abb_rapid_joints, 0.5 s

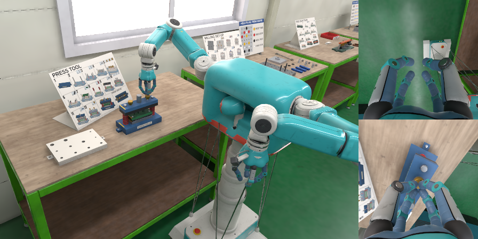R joints 63 118 -58 133 111 -80 -36, 278 -432 173, -1 1 -100, 35 94 0, 7, tips 0 -10 123, 10 0 123, 0 10 123, -10 0 123. L joints 88 78 -65 116 -74 95 11, 401 290 213, 2 0 -100, 67 -74 1, 26, tips 0 20 123, 19 0 123, 0 -19 123, -19 0 123. Torso joints 430. Base. Camera 997 606 801, -57 -63 -53, -76 64 7
T_ROB_R: MoveAbsJ [63.2,117.5,-57.9,133.4,111.1,-80.1,-35.8], vmax, fine, tool0;
T_ROB_R: g_MoveTo 6.7;
T_ROB_R: Set_thumb [0.0,-10.3,122.9];
T_ROB_R: Set_index [9.5,0.0,122.8];
T_ROB_R: Set_middle [0.0,9.8,122.8];
T_ROB_R: Set_ring [-10.1,0.0,123.0];
T_ROB_L: MoveAbsJ [87.9,77.5,-65.4,116.2,-73.6,94.7,11.4], vmax, fine, tool0;
T_ROB_L: g_MoveTo 25.6;
T_ROB_L: Set_thumb [0.0,19.7,122.9];
T_ROB_L: Set_index [19.5,0.0,123.2];
T_ROB_L: Set_middle [0.0,-19.3,123.1];
T_ROB_L: Set_ring [-19.0,0.0,123.1];
Set_torso [430.3];
Set_base [0.0,0.0,0.0];

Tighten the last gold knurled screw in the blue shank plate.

T_ROB_R: MoveAbsJ [66.1,117.6,-60.5,133.6,111.0,-80.4,-99.5], vmax, fine, tool0;
T_ROB_R: g_MoveTo 6.9;
T_ROB_R: Set_thumb [0.0,-10.3,123.4];
T_ROB_R: Set_index [9.6,0.0,122.7];
T_ROB_R: Set_middle [0.0,9.9,122.7];
T_ROB_R: Set_ring [-10.1,0.0,123.3];
T_ROB_L: MoveAbsJ [87.9,77.6,-65.4,116.3,-73.6,94.7,11.5], vmax, fine, tool0;
T_ROB_L: Set_thumb [0.0,19.0,123.1];
T_ROB_L: Set_index [19.8,0.0,123.3];
T_ROB_L: Set_middle [0.0,-19.6,123.2];
T_ROB_L: Set_ring [-19.3,0.0,123.2];
